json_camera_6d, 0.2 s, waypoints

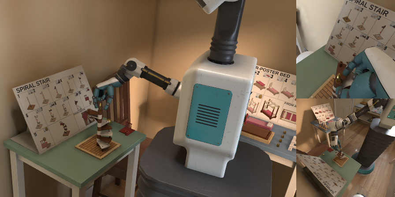R -204 33 1469, -18 98 -3, -98 -17 13, 14, tips 15 27 125, 15 67 125, 6 44 74, -10 40 66, -21 39 59. Base. Camera 872, 10 -90 -42
{"arm": {"position": [-0.204, 0.033, 1.469], "rotation": [-0.125, -0.050, -0.991, -0.976, -0.173, 0.132], "gripper": 0.014, "thumb": [0.015, 0.027, 0.125], "index": [0.015, 0.067, 0.125], "middle": [0.006, 0.044, 0.074], "ring": [-0.010, 0.040, 0.066], "little": [-0.021, 0.039, 0.059]}, "base": [0.000, 0.000, 0.000]}

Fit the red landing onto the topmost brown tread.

{"arm": {"position": [-0.196, 0.001, 1.479], "rotation": [-0.171, -0.060, -0.983, -0.965, -0.193, 0.179], "gripper": 0.014, "thumb": [0.015, 0.027, 0.124], "index": [0.015, 0.068, 0.125], "middle": [0.006, 0.043, 0.074], "ring": [-0.010, 0.040, 0.066], "little": [-0.021, 0.039, 0.059]}, "base": [0.000, 0.000, 0.000]}
